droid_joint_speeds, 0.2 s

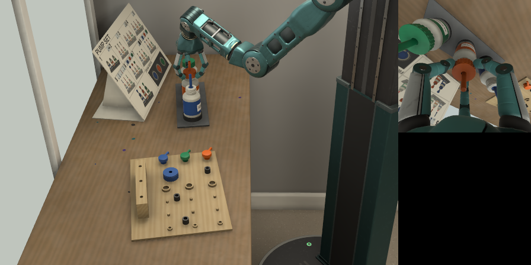R joints 68 34 80 -25 -81 -139, 245 -510 132, 4 -3 -100, 36 93 -1, 41, tips 0 -30 152, 24 14 152, -24 14 151. Torso joints 779. Base. Camera 1085 1072 1094, -40 -73 -56, -86 51 -5

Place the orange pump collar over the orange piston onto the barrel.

[-0.20, 0.43, -0.82, -0.96, -0.92, 2.08, 0.83, 0.000, 0.028, -0.012, -0.032, -0.019, -0.018, 0.029, -0.016, -0.018, 0.000, 0.000, 0.000, 0.00]
